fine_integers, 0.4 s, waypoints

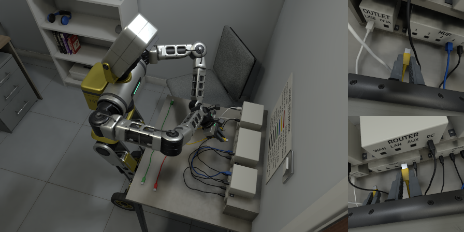R 539 19 161, 65 -1 -76, -1 -100 0, 14. L 518 146 70, 71 2 -71, 3 -100 0, 14. Base. Camera 493 -754 1285, -16 59 -79, 96 28 1
53914,1928,16095,29487,-238,10806,1379,51850,14634,6957,-28899,-452,-11952,1374,0,0,0

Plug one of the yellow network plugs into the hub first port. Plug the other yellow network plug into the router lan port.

56748,2554,15811,29527,-162,10774,0,55955,13652,4762,-28994,-74,-11992,0,-1,-1,-1
